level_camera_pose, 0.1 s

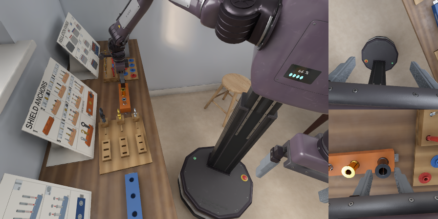R -212 633 798, 0 100 0, -22 0 98, 43. L 275 345 120, 0 100 0, -92 0 39, 110. Base. Camera 730, 4 75 67, 100 -5 0
R447658449500600500478500598043 L569586280500600500408500539110 B500500500

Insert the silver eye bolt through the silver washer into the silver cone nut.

R448656447500600500485500599030
